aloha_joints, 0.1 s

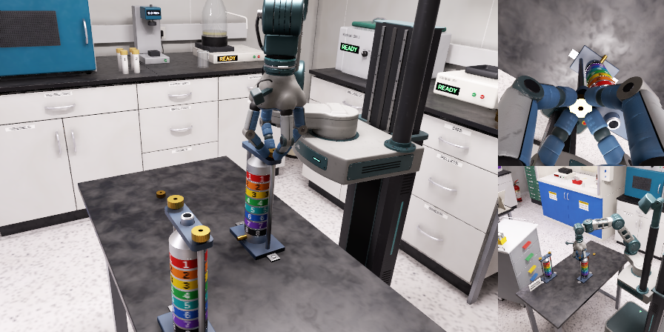R joints 22 -81 25 75 0 80 154, 433 311 257, 0 0 -100, -8 -100 0, 19, tips 0 -19 154, 19 0 155, 0 18 154, -19 0 155. Torso joints 579. Base. Camera 801 999 573, -38 -83 -42, -92 40 4
[0.380, -1.417, 0.439, 1.309, -0.007, 1.394, 2.696, 0.12, 0.000, -0.019, 0.154, 0.019, 0.000, 0.155, 0.000, 0.018, 0.154, -0.019, 0.000, 0.155, 0.579, 0.000, 0.000, 0.000]

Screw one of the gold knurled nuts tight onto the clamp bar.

[0.376, -1.412, 0.441, 1.303, -0.007, 1.398, 2.660, 0.03, 0.000, -0.015, 0.152, 0.010, 0.000, 0.151, 0.000, 0.010, 0.150, -0.011, 0.000, 0.151, 0.580, 0.000, 0.000, 0.000]
